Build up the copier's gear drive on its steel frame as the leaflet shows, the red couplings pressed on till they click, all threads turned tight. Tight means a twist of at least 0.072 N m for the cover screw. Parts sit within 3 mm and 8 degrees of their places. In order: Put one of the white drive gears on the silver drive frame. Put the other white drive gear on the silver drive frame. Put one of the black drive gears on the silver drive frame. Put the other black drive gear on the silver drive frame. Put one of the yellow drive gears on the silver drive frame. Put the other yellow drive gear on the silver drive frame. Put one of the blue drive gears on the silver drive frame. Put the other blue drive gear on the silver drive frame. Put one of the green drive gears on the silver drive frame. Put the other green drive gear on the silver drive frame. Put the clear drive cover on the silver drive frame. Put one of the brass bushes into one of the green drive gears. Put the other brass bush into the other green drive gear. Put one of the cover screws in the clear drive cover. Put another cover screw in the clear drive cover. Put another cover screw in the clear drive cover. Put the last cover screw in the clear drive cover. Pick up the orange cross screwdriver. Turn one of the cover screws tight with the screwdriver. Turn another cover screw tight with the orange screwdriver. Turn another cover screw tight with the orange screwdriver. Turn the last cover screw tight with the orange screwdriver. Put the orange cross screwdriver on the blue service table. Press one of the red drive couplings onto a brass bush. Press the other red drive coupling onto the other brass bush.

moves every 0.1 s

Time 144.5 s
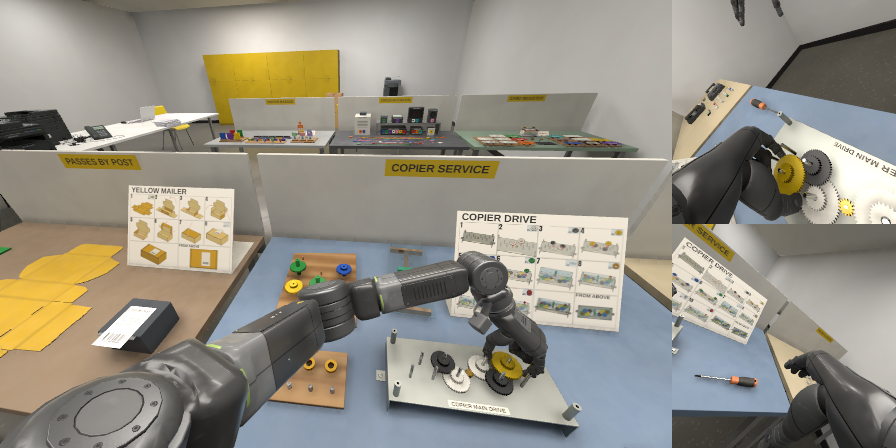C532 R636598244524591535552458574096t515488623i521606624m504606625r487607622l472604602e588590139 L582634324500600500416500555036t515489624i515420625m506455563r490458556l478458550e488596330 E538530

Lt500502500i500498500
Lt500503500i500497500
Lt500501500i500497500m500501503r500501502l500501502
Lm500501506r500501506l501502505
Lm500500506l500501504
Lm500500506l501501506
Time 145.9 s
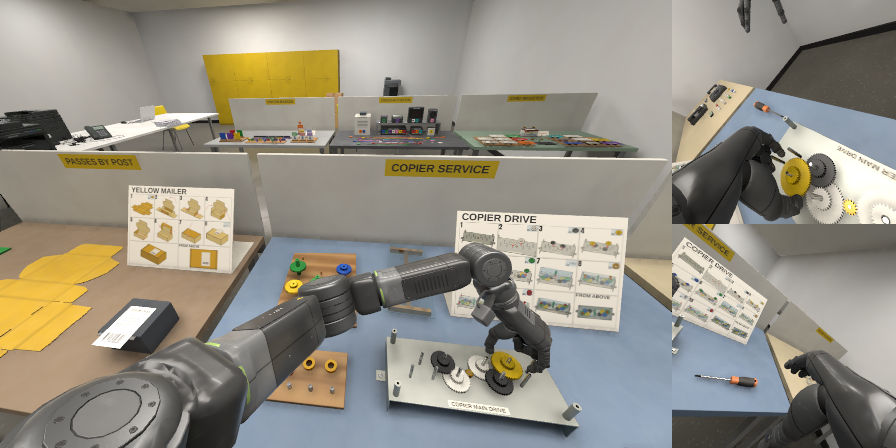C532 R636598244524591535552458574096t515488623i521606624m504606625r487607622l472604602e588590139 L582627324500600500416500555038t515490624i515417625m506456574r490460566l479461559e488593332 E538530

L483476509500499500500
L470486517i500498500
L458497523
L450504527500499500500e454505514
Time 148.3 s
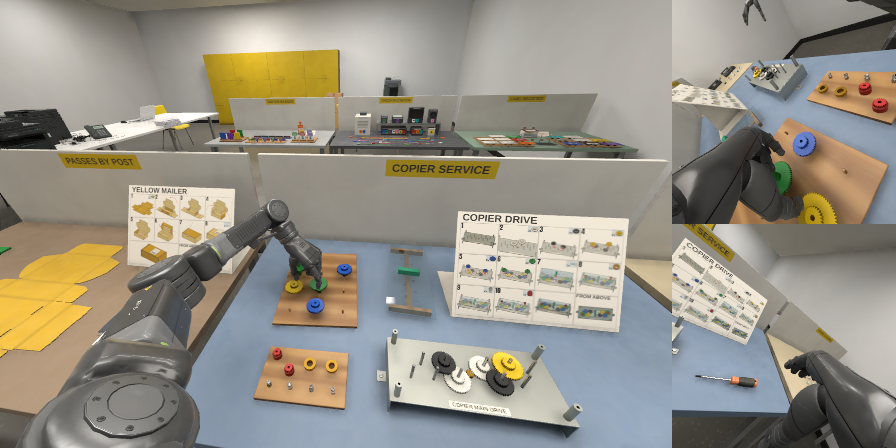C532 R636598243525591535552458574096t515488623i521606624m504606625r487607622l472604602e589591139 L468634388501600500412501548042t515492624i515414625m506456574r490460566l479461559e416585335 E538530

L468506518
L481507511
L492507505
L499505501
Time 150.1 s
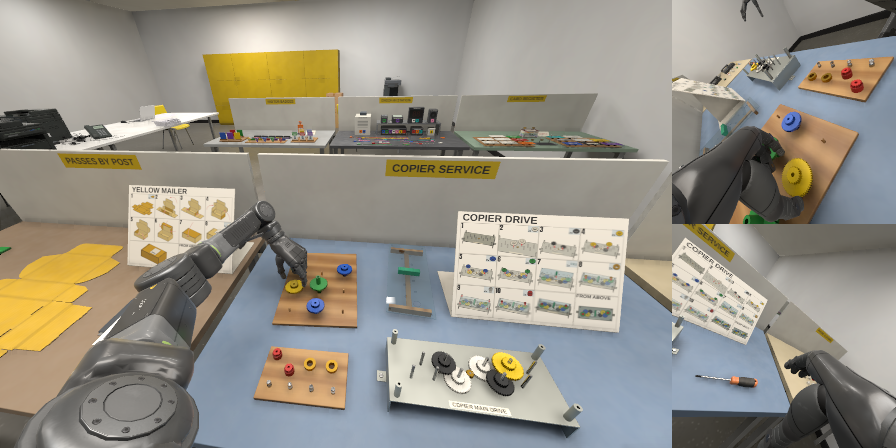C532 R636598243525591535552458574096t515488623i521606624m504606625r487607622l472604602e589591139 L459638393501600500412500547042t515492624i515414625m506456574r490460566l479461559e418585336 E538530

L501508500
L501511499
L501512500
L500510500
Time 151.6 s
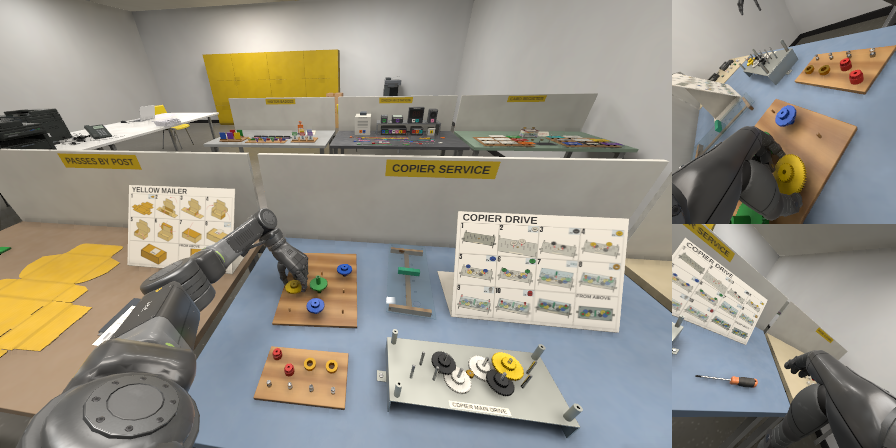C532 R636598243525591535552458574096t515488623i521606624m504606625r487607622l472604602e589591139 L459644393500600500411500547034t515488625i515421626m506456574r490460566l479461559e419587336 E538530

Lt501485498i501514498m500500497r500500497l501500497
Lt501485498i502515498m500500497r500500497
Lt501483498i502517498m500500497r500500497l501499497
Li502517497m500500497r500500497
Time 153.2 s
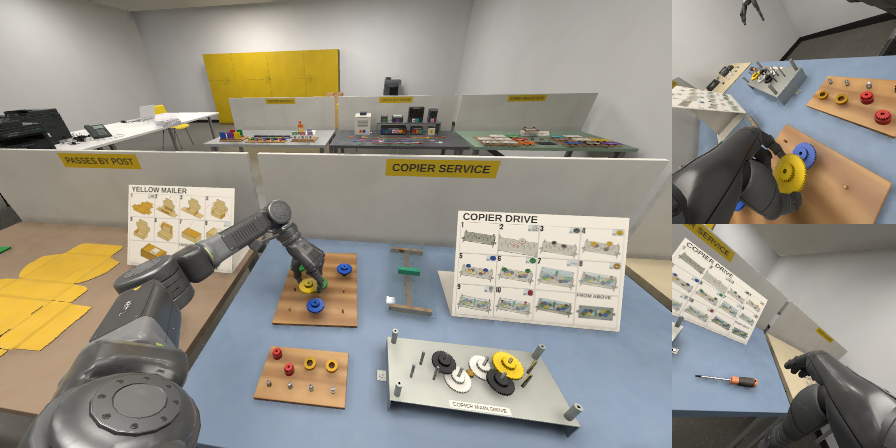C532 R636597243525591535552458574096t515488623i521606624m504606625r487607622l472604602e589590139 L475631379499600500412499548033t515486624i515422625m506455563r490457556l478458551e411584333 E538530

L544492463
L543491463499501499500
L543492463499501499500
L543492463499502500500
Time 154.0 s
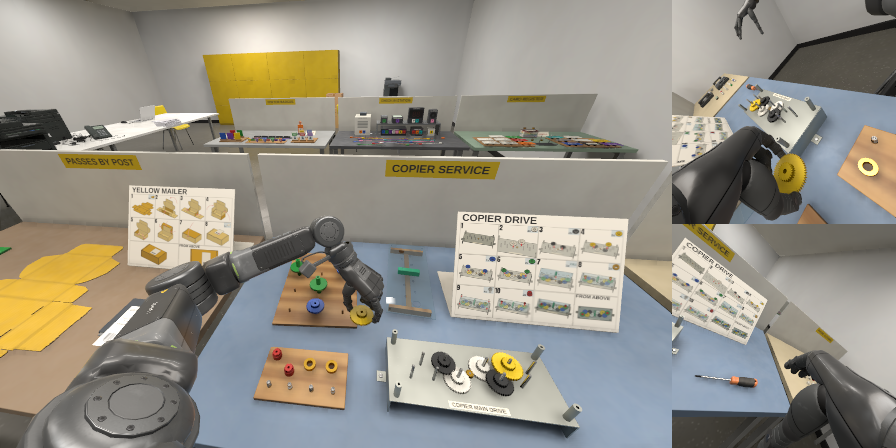C532 R636598244525591535552458574096t515488623i521606624m504606625r487607622l472604602e589591139 L510626349500600500414500552033t515486624i515422625m506455563r490457556l478458551e422590336 E538530

L543491463500501500500
L543491464500502500500
L543492464
L542492464
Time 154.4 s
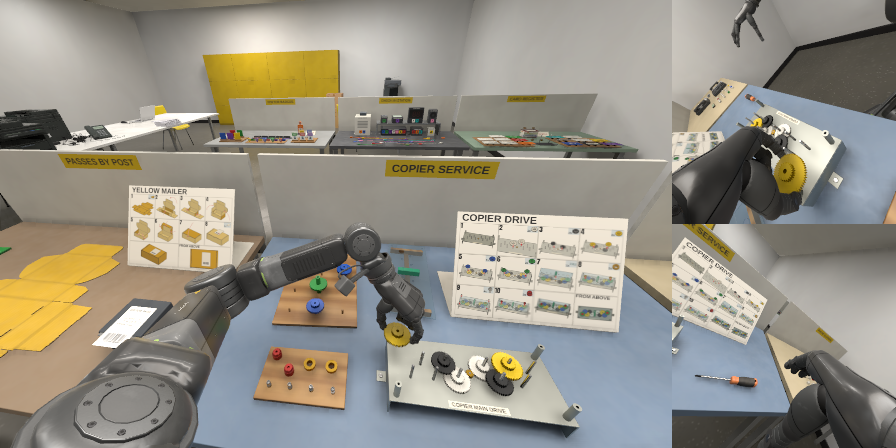C532 R636598243525591535552458574096t515488623i521606624m504606625r487607622l472604602e589591139 L528622334499600500415499553032t515486624i515422625m506455563r490457556l478458551e436594339 E538530

L540492465499501500500
L534494470500502499500
L525498478
L513502489
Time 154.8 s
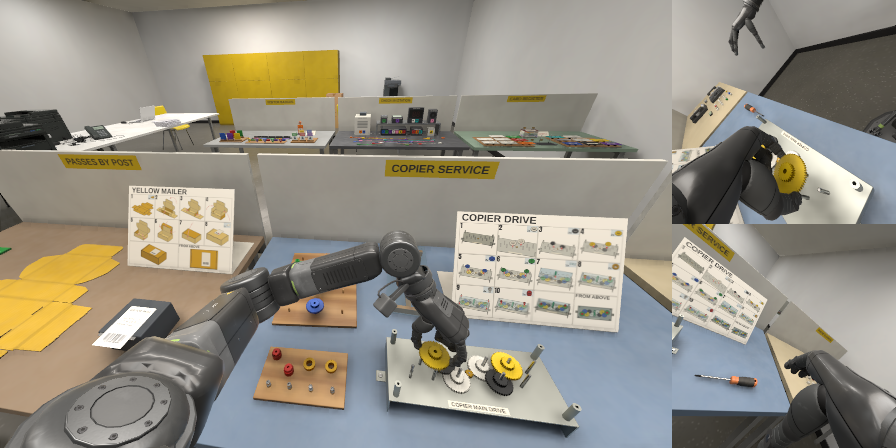C532 R636598244524591535552458574096t515488623i521606624m504606625r487607622l472604602e588591139 L542620321500600500416500555032t515486624i515422625m506455563r490457556l478458551e451597339 E538530

L504505497
L499504500499500500500
L498502500
hold
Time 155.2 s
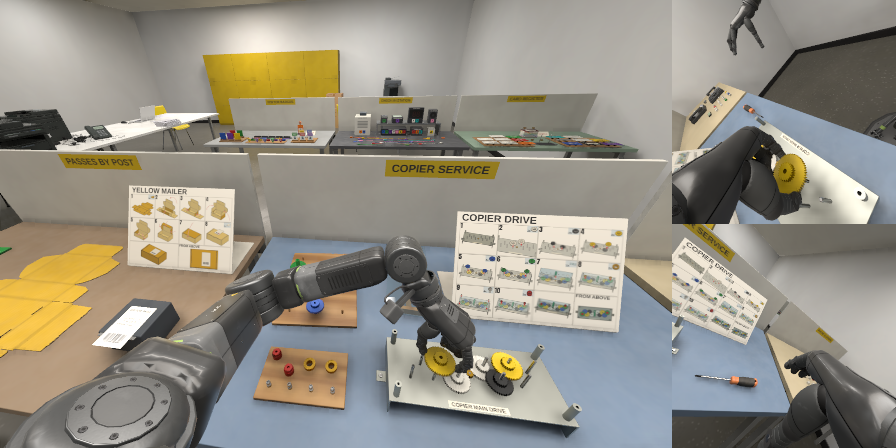C532 R636598244525591535552458574096t515488623i521606624m504606625r487607622l472604602e588591139 L543622320500600499416500555032t515486624i515422625m506455563r490457556l478458551e452598339 E538530

L499500501
hold
hold
Lt502483498
hold
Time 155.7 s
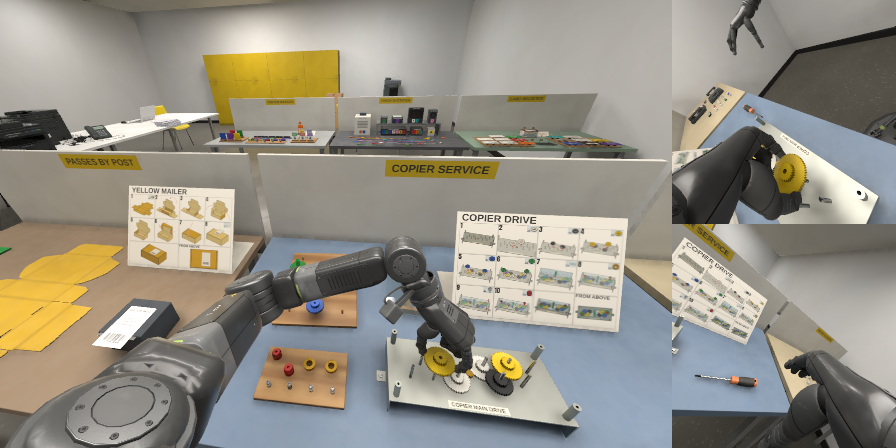C532 R636598244524591535552458574096t515488623i521606624m504606625r487607622l472604602e588591139 L543622320500600499416500555033t515486624i515422625m506455563r490457556l478458551e452598339 E538530

hold
L498499501
hold
hold
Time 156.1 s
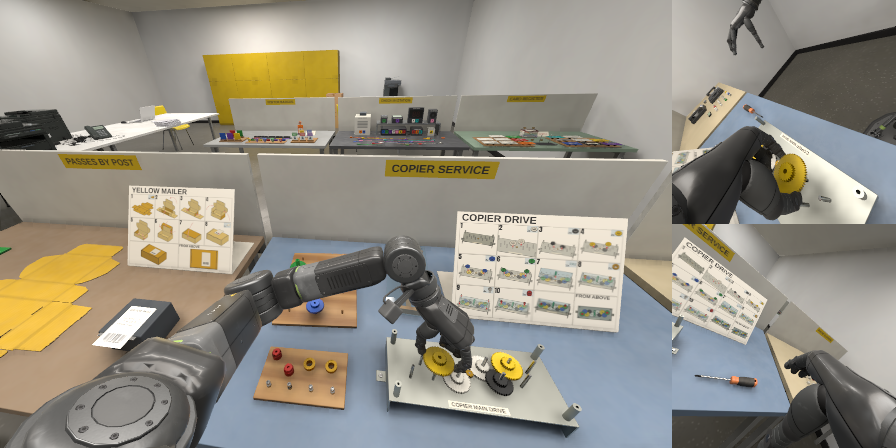C532 R636598243524591535552458574096t515488623i521606624m504606625r487607622l472604602e588591139 L543622320500600499416500555033t516486624i515422625m506455563r490457556l478458551e451598339 E538530

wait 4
L500500501
L501500501
L501501501501500499500
L500503501
L499504500
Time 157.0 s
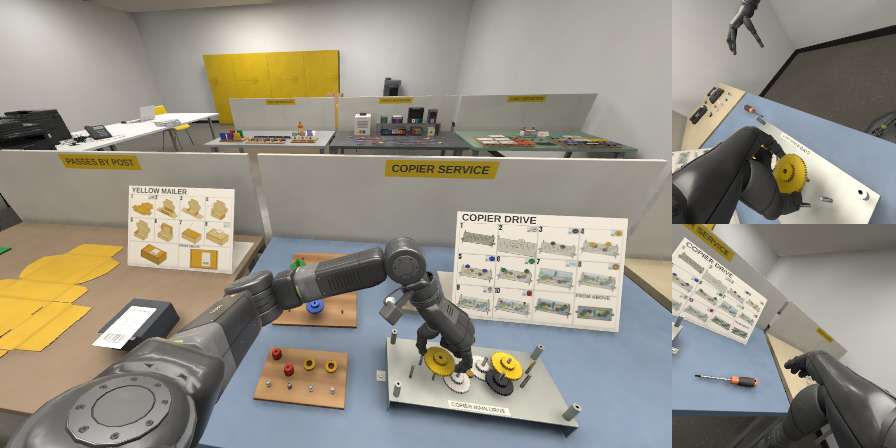C532 R636598244524591535552458574096t515488623i521606624m504606625r487607622l472604602e588591139 L543623321500600500416500555033t516486624i515422625m506455563r490457556l478458551e451598339 E538530

L499504501
L499503501
L499502501
hold
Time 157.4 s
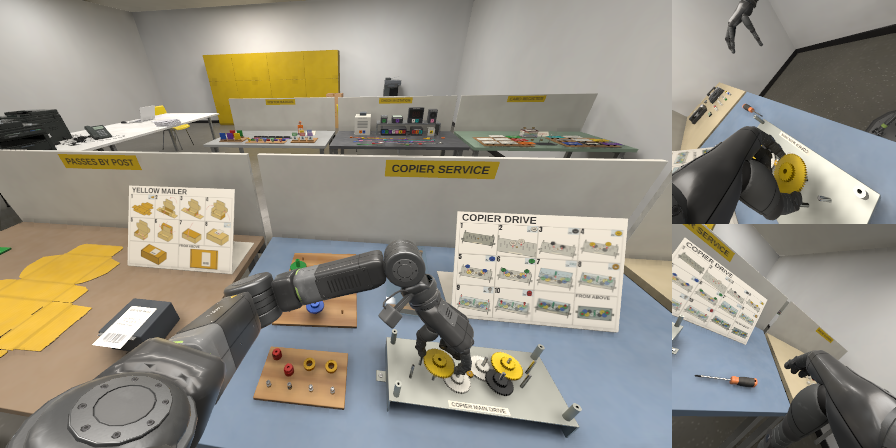C532 R636598243524591535552458574096t515488623i521606624m504606625r487607622l472604602e588591139 L543624321500600500416500555033t516486624i515422625m506455563r490457556l478458551e451599338 E538530

hold
L499507500
L499514500
L499519501
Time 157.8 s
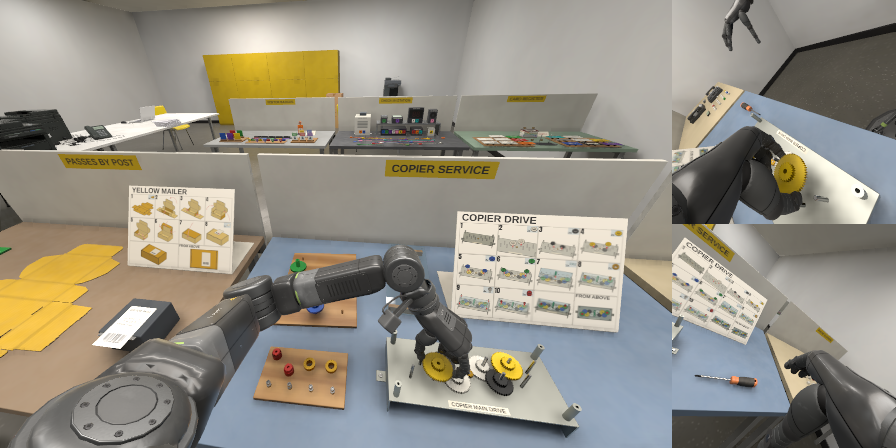C532 R636598244524591535552458574096t515488623i521606624m504606625r487607622l472604602e588591139 L543628320500600500416500555033t516486624i515422625m506455563r490457556l478458551e451600338 E538530

L499518501
L499515501
L499511500
L500506501t500483497
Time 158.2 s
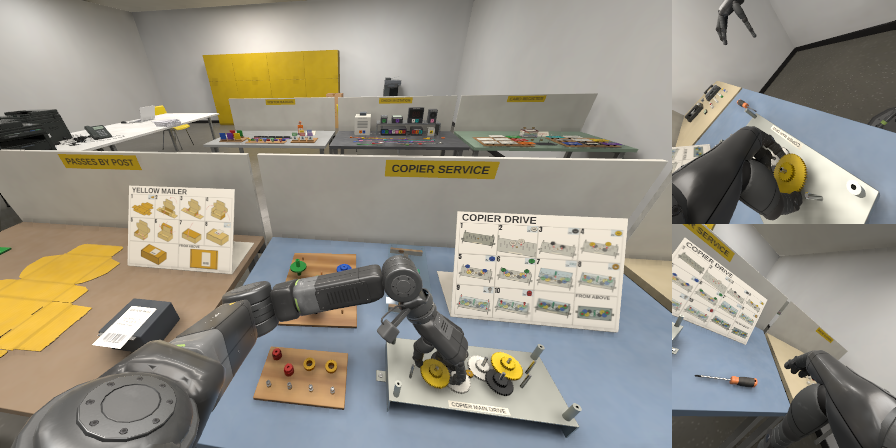C532 R636598244524591535552458574096t515488623i521606624m504606625r487607622l472604602e588591139 L543634321500600500416500555033t516486624i515422625m506455563r490457556l478458551e449602336 E538530

L500503501t500487498i501512498
Lt500496500i500504500
L499500500t500501500i500499500
Lt500501500i500499500
Lt500501500i500498500
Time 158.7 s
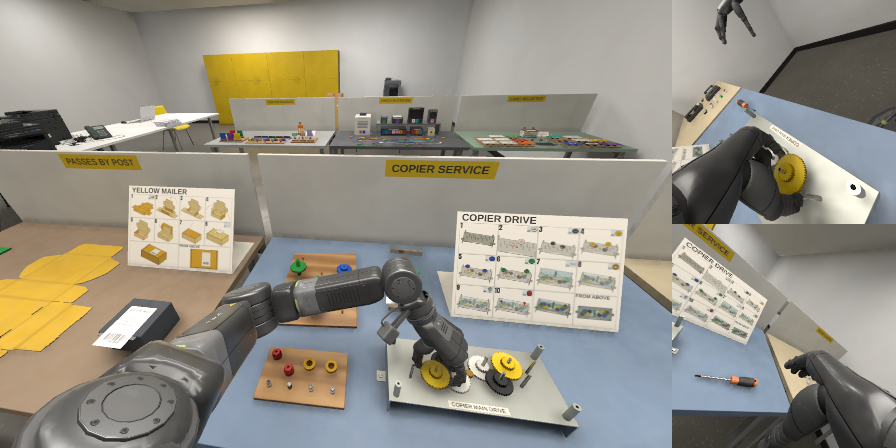C532 R636598244524591535552458574096t515488623i521606624m504606625r487607622l472604602e588591139 L543634320500600500416500555036t516489624i515419625m506455563r490457556l478458551e449603336 E538530

Lt500502500i500498500
Lt500503500i500497500
Lt500502500i500498500m500500501r500500501
Lm500501505r500503503l500500503
Lt500499500m500502507r500502506l501502505
Lm500501507r500501504l501503506
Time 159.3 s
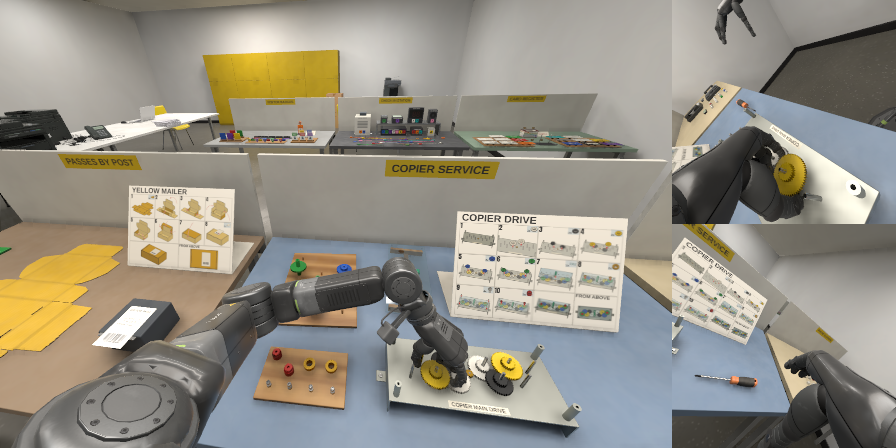C532 R636598244524591535552458574096t515488623i521606624m504606625r487607622l472604602e588591139 L543634320500600500416500555038t516490624i515417625m506457569r490460560l478459555e449603336 E538530

Lm500500506r500500506l501502504
Ll500500502
Ll500500502
L499497501m500500501r500500502
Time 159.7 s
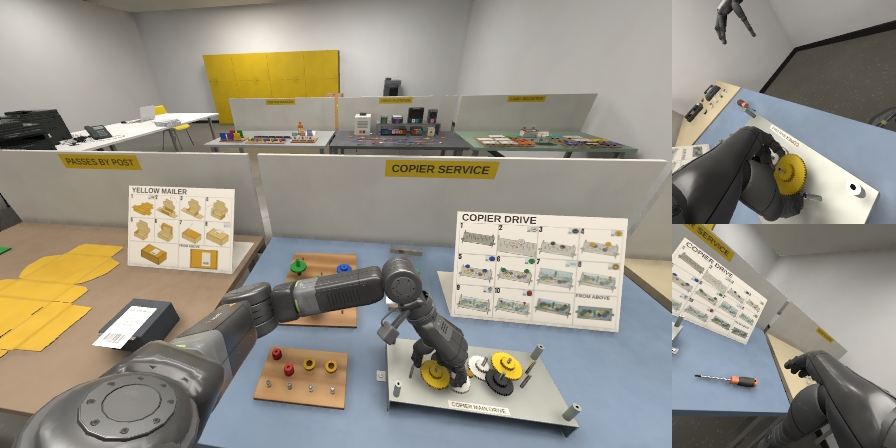C532 R636598244524591535552458574096t515488623i521606624m504606625r487607622l472604602e588591139 L543634320500600500416500555038t515490624i515417625m506456573r490460565l478461559e449603336 E538530

L499491501m500500501
L499482501e502490507
L500473501
L497471506500498500500
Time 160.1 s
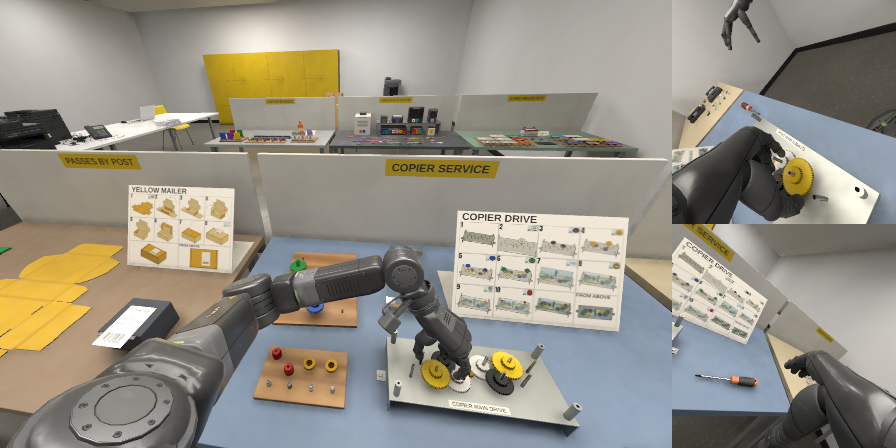C532 R636598243524591535552458574096t515488623i521606624m504606625r487607622l472604602e588590139 L543626321501600500416500555038t515490624i515417625m506456574r490460566l478461559e450599338 E538530

L493476514500496500500
L486486527500492500500
L480496539499488500500
L475504547499485500500
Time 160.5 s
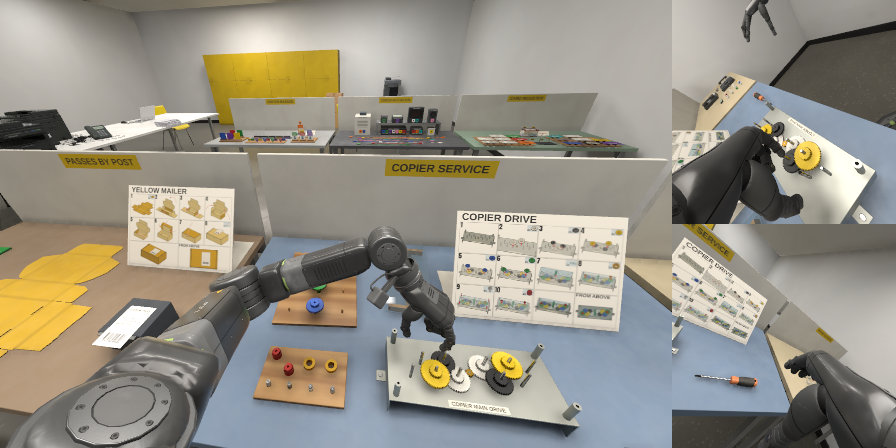C532 R636598243524591535552458574096t515488623i521606624m504606625r487607622l472604602e588590139 L537622333500600500410500543038t515490624i515417625m506456574r490460566l478461559e445595340 E538530

L474507550500485500500
L474506550500485501500
L474506550500485501500
L474506550500485500500
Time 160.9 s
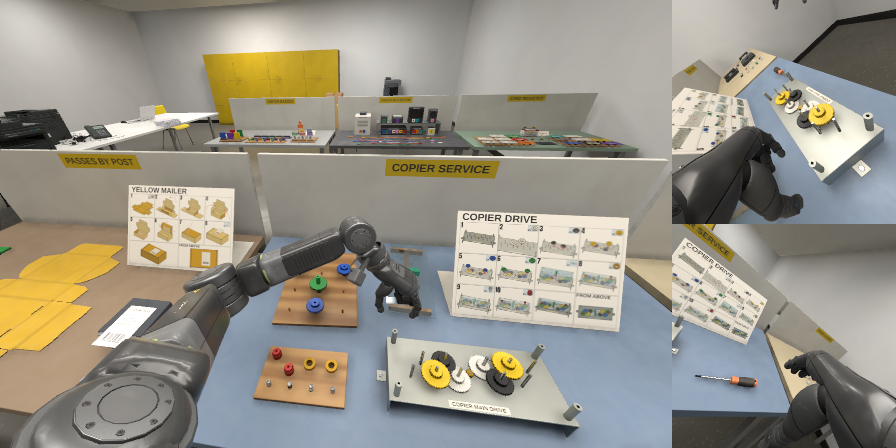C532 R636598243525591535552458574096t515488623i521606624m504606625r487607622l472604602e589590139 L527624353500600500403500523038t515490624i515417625m506456574r490460566l478461559e434593339 E538530

L475507550501485500500
L475507550501484500500
L475506549500484500500
L475506549500485500500
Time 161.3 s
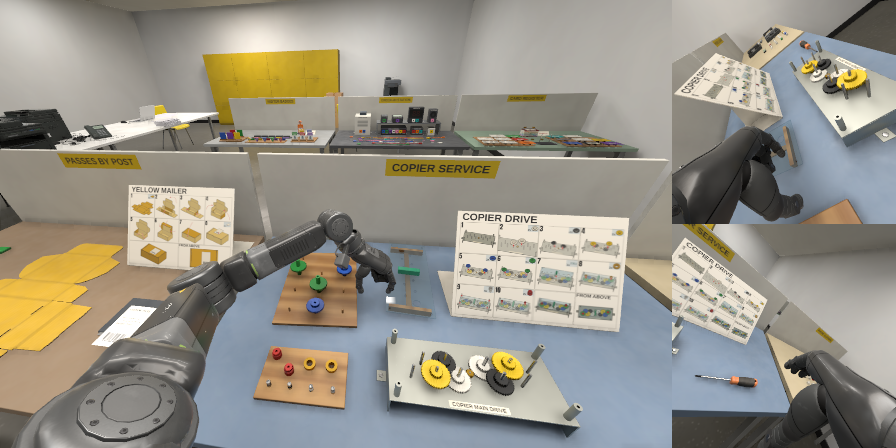C532 R636598243525591535552458574096t515488623i521606624m504606625r487607622l472604602e589590139 L517627373500600499400500501038t515490624i515417625m506456574r490460566l478461559e428591338 E538530

L474506550500485500500
L475506549501485500500
L475506549501485500500e501494503
L475506548501485501500
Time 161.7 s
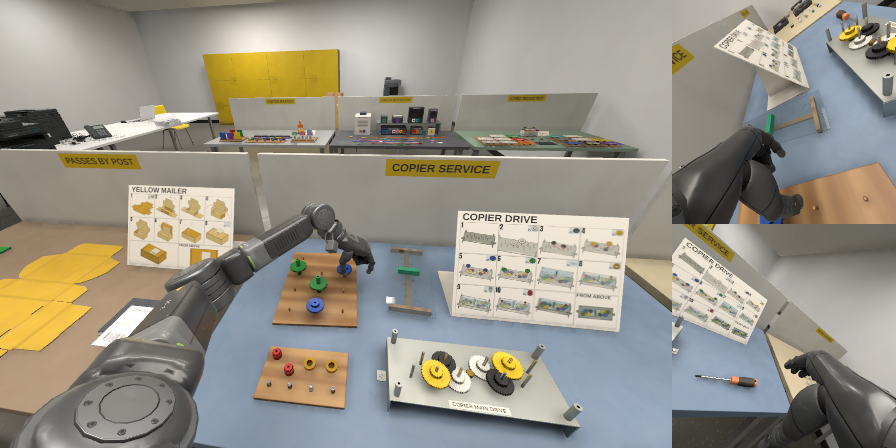C532 R636598243525591535552458574096t515488623i521606624m504606625r487607622l472604602e589590139 L507630394500600499402500480038t515490624i515417625m506456574r490460566l478461559e428590338 E538530

L475506549500485501500
L479507543500487500500
L484508533501490500500
L491508519501494500500
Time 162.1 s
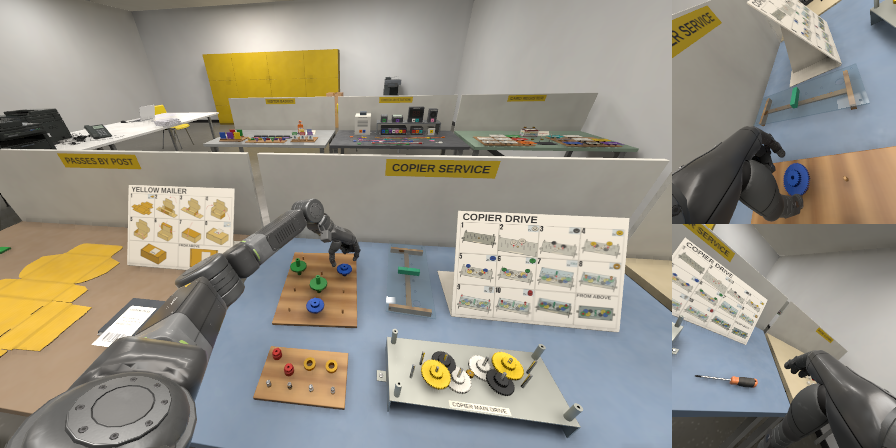C532 R636598243525591535552458574096t515488623i521606624m504606625r487607622l472604602e589590138 L499633409500600499407500464038t515490624i515417625m506456574r490460566l478461559e432589340 E538530

L496507508
L499505501
L500503499
hold
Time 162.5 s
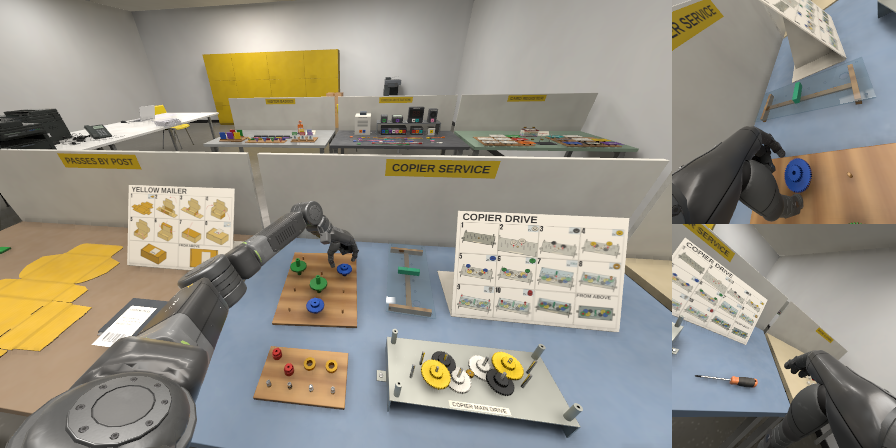C532 R636598243525591535552458574096t515488623i521606624m504606625r487607622l472604602e589590138 L498635411500600500407500463038t515490624i515417625m506456574r490460566l478461559e433589340 E538530

hold
hold
hold
hold
L501499499
hold
hold
L500500500
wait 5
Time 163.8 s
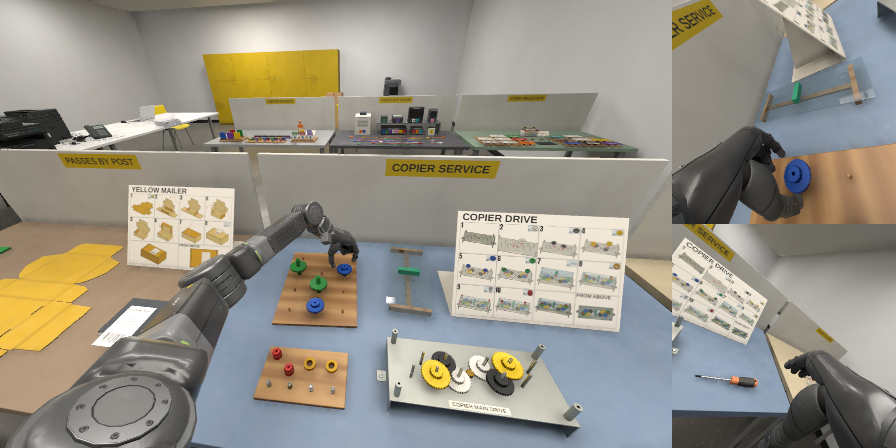C532 R636598243525591535552458574096t515488623i521606624m504606625r487607622l472604602e589590138 L498635410500600500407500463038t515490624i515417625m506456574r490460566l478461559e433589340 E538530

L501504500
L502509500
L502513500
L500512500
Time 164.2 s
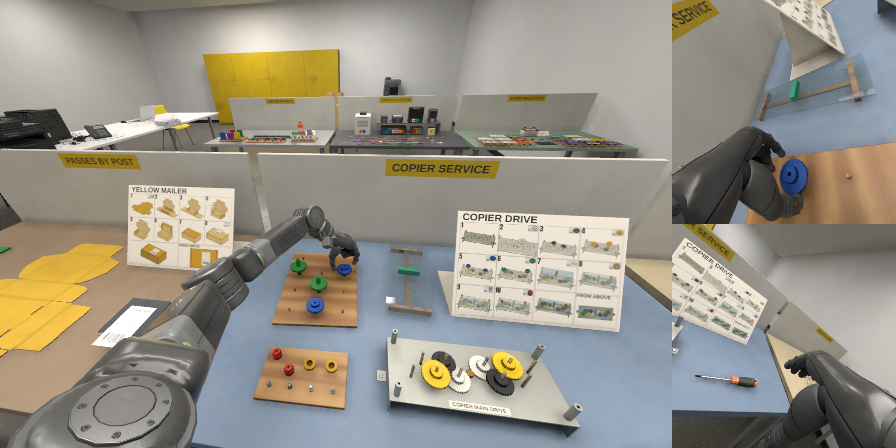C532 R636598243525591535552458574096t515488623i521606624m504606625r487607622l472604602e589590138 L499639410500600500407500463038t515490624i515417625m506456574r490460566l478461559e434591340 E538530

L499510500
L500507499
L500504499
L500501500
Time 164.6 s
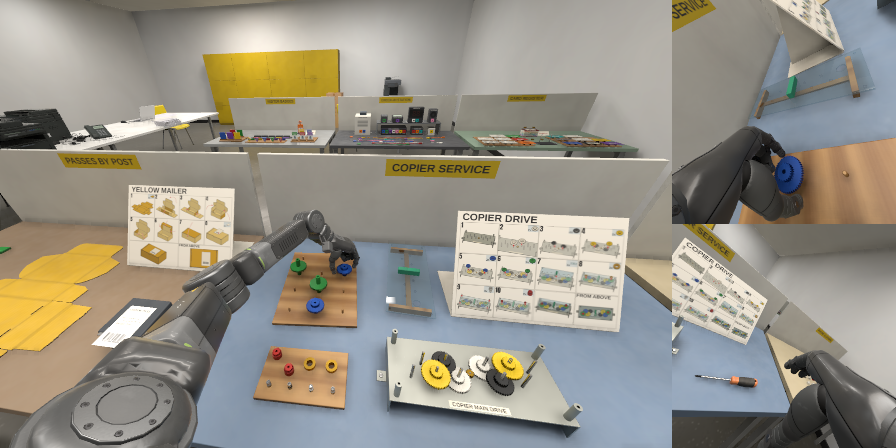C532 R636598243525591535552458574096t515488623i521606624m504606625r487607622l472604602e589590138 L499642410500600500407500463038t515490624i515417625m506456574r490460566l478461559e434592339 E538530

hold
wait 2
Lt500495500i500505500
hold
Li500505500
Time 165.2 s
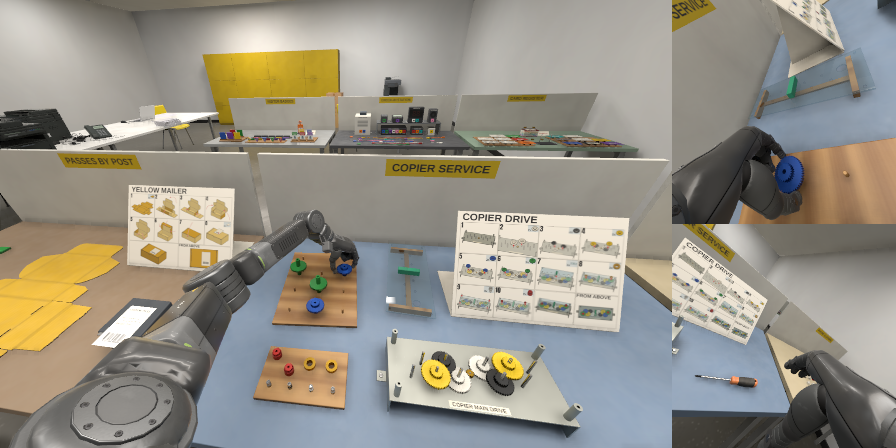C532 R636598243525591535552458574096t515488623i521606624m504606625r487607622l472604602e589590138 L499642410500600500407500463032t516486624i515422625m506456574r490460566l478461559e434592339 E538530

Lt500496500i500505500
Li500505500
Lt499500500i500501500
Lt500494499i501506499m500500499r500500499l501500499
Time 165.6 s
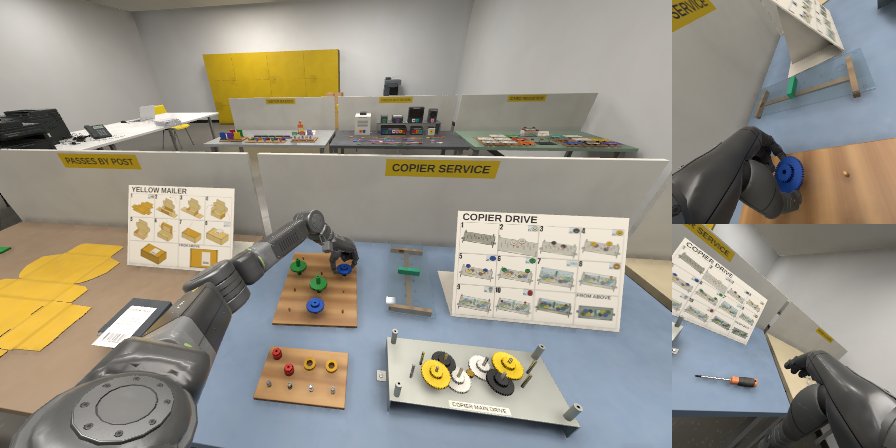C532 R636598243525591535552458574096t515488623i521606624m504606625r487607622l472604602e589590138 L499642410500600500407500463030t515485625i515424626m506456574r490460566l478461559e434592339 E538530

Lt501487498i501512498m500500497r500500497l501500497
Lt501484497i501515497
Lt501485498m500500497r500500497l501500497
Lt501484498i502517497m500500497r500500497
Lm500500497l501499498
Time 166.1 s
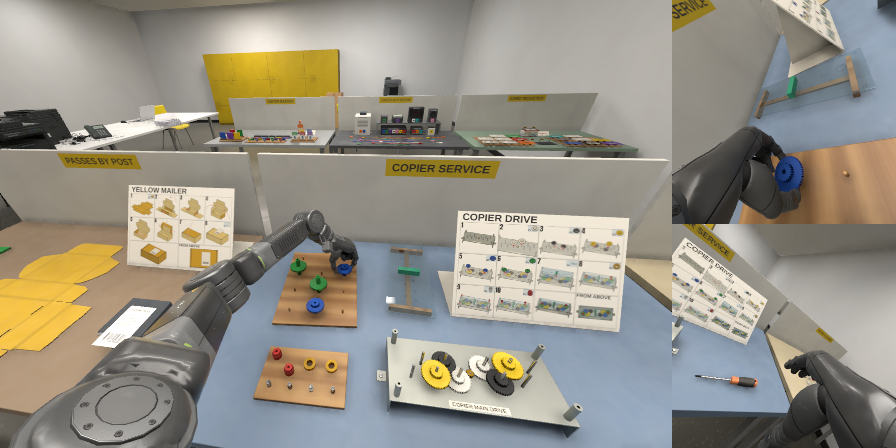C532 R636598243525591535552458574096t515488623i521606624m504606625r487607622l472604602e589590138 L499642410500600500407500463027t515483624i515425625m506456570r490460562l479461555e434592339 E538530

Lm500500497r500500497l500500498
hold
Lm500500497r500499497l500500498
L500499500
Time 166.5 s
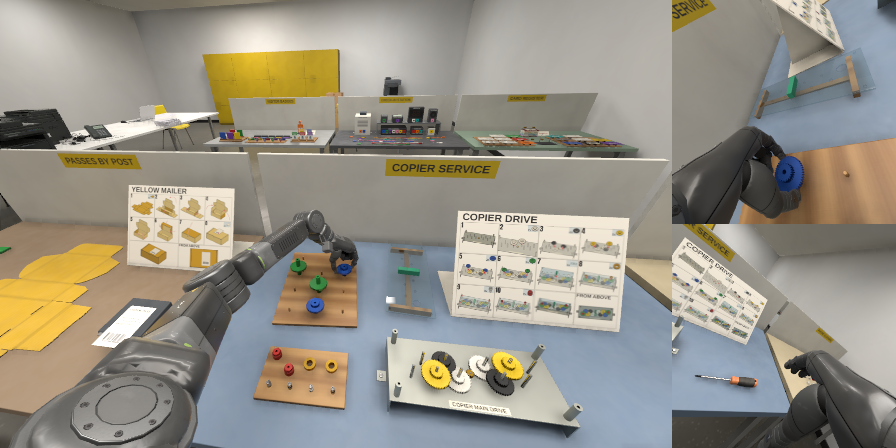C532 R636598243525591535552458574096t515488623i521606624m504606625r487607622l472604602e589590138 L499642410500600500407500463028t515483624i515425625m506456566r490460558l479460553e434592339 E538530

L500494500t501483497m500500497r500499498l500499498
L501488498
L509482490
L518481480m500499499r500499499l500499499
